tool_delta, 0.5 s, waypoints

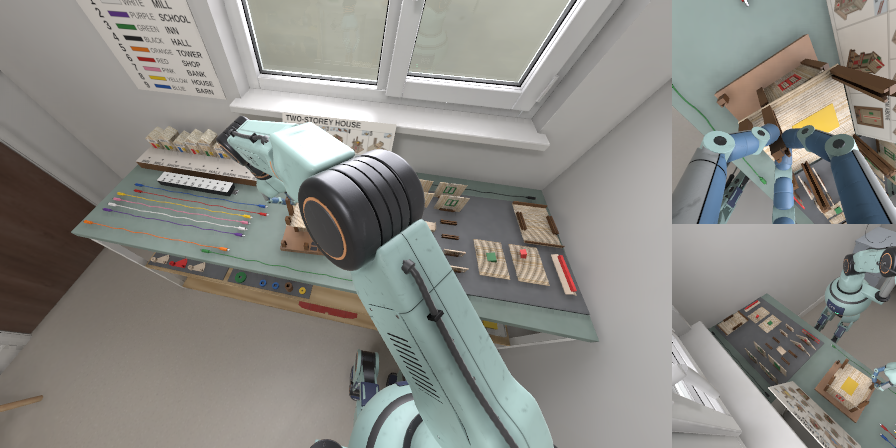R -146 538 439, 19 96 18, 90 -25 37, 6, tips 0 -14 145, 5 3 142, -12 6 145. Base. Camera 1478, 0 84 54, 100 0 0

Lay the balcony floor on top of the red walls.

R500499516499495495497t498520489i492493494m520479481 B500500500
